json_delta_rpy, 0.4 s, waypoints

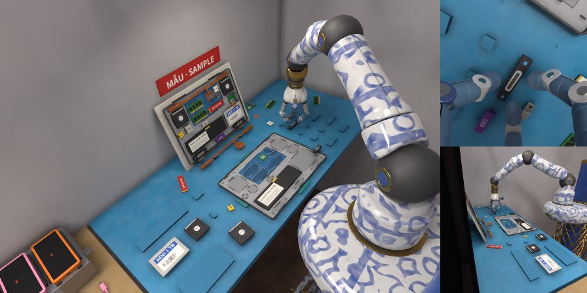R 510 -360 52, 0 0 -100, 100 0 0, 31, tips 0 -23 146, 20 12 147, -20 11 146. Base. Camera 40 474 775, 56 -49 -67, -73 -67 -12

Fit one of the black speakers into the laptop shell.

{"arm": {"position": {"x": 7.6, "y": -6.1, "z": 0.0}, "rotation": {"roll": 0.0, "pitch": 0.0, "yaw": -0.4}, "thumb": {"thumb_x": 0.0, "thumb_y": 0.2, "thumb_z": 0.2}, "index": {"index_x": 0.2, "index_y": -0.3, "index_z": 0.0}, "middle": {"middle_x": -0.4, "middle_y": -0.2, "middle_z": 0.0}}, "base": {"forward": -0.1, "left": 0.2, "turn_left": 0.0}}
